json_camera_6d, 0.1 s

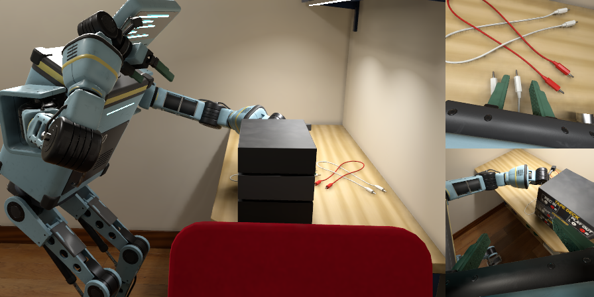R -192 -198 1119, 52 41 75, 81 6 -59, 110. L 314 79 1420, 65 75 12, -20 31 -93, 36. Base. Camera 551, -1 -95 -32
{"right": {"position": [-0.192, -0.198, 1.119], "rotation": [0.288, -0.910, 0.299, 0.807, 0.062, -0.588], "gripper": 0.110}, "left": {"position": [0.314, 0.079, 1.420], "rotation": [0.733, -0.582, -0.351, -0.195, 0.315, -0.929], "gripper": 0.036}, "base": [0.000, 0.000, 0.000]}

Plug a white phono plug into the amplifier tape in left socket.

{"right": {"position": [-0.192, -0.198, 1.119], "rotation": [0.288, -0.910, 0.299, 0.807, 0.062, -0.588], "gripper": 0.110}, "left": {"position": [0.314, 0.081, 1.421], "rotation": [0.732, -0.582, -0.354, -0.195, 0.319, -0.928], "gripper": 0.036}, "base": [0.000, 0.000, 0.000]}
